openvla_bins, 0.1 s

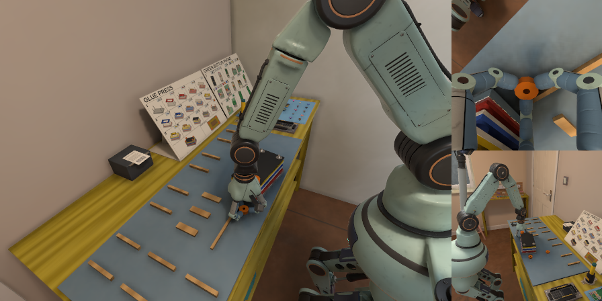R 58 195 695, 4 81 58, -99 -5 14, 24, tips 0 -21 131, 17 9 132, -18 9 131. Base. Camera 575, -5 -82 -58

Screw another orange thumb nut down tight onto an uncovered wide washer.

128 120 122 128 128 128 17 128 128 128 128 128 128 128 128 128 128 128 128
